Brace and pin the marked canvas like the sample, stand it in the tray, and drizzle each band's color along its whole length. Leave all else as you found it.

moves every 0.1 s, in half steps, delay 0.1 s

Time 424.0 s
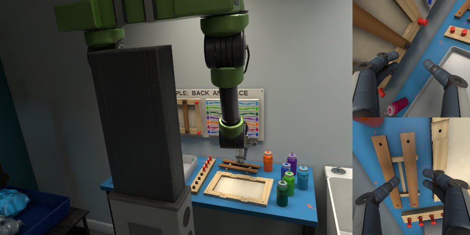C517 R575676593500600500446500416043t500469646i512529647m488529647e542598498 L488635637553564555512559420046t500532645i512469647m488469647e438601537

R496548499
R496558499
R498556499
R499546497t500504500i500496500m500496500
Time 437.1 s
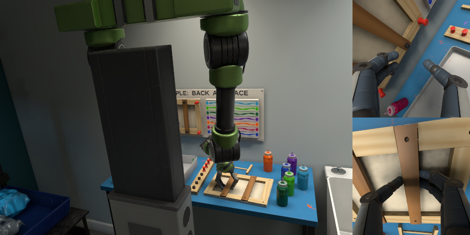C517 R545690552506600497412507547029t500477645i512523646m488523646e531604482 L488635637553564555512558420046t500532645i512469647m488469647e438601537

Rt500493500i500506500m500506500
hold
hold
hold
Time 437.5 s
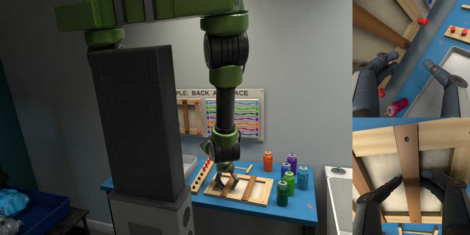C517 R545690552506600497412507547040t500471645i512528646m488528646e531604482 L488635637553564555512558420046t500532645i512469647m488469647e438601537

R501496498
R501484498
R502466501500498500500t500503500i500496500m500496500
R506436514504490501500t500511500i500489500m500489500
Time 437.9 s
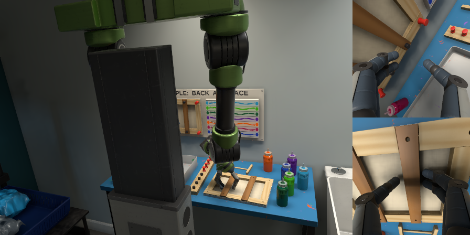C517 R545688552506600497412507546042t500470645i512529646m488528646e531604481 L488635638553564555512558420046t500532645i512469647m488469647e438601537

R511410531507482504500i500489500m500489500
R519390550511472506500t500501500i500499500m500499500
R523382564512466508500t500508498i500494499m500494499
R529380574514460509500t500501500i500499500m500499500
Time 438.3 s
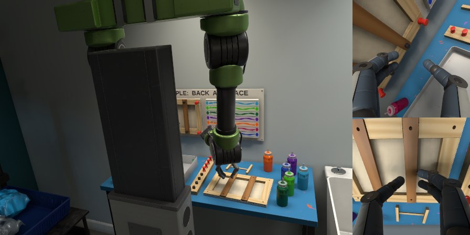C517 R548671559503600502406502534027t500478645i512521646m488521646e532604478 L488635637553564555512558420046t500532645i512469647m488469647e438601537

R529380579516458509500t500510497i500492498m500492498
R529380581517458507500t500500502i500499501m500499501
R527380578517460507500t500504499i500497499m500497499
R526384576517460507500t500510497i500492498m500492498
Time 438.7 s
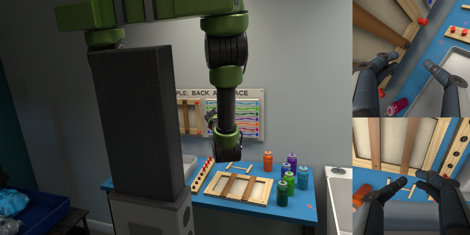C517 R552651573496599511401495511017t500483645i512517646m488517646e533603483 L488635638553564555512558420046t500532645i512469647m488469647e438601537

R526392569514462509500t500499501i500500501m500500501
R521416553511470506500
R516440537509480505500m500505502
R507468517506490502500
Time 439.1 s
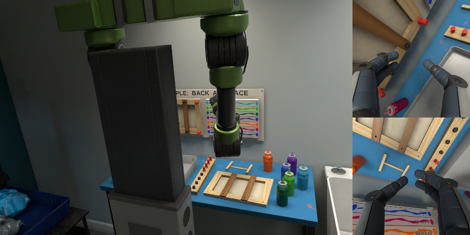C517 R556636584490598516401491491016t500483645i512516647m488516647e535602490 L488635638553564555512558420046t500532645i512469647m488469647e438601537

hold
R500494500i500501500
hold
hold
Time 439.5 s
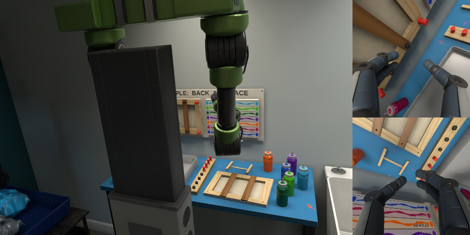C517 R556634585489598518401491489018t500482646i512517647m488517647e535602490 L488635637553564555512558420046t500532645i512469647m488469647e438601537

hold
B499503500
B495513500
B490528500
B485542500
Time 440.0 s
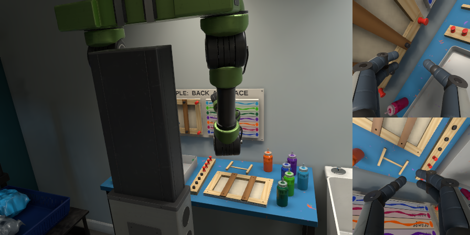C517 R554635585488598518401490490018t500482646i512517647m488517647e530602491 L486635638553565555512559420046t500532645i512469647m488469647e432601537

B481552500
B479556500
B480555500
B483549500
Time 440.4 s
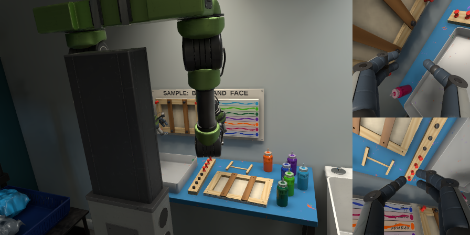C517 R530634587489598518401491489018t500482646i512517647m488517647e507602492 L461635639553564555513558420046t500532645i512469647m488469647e409601539

B486539500
B491524500
B496509500
hold
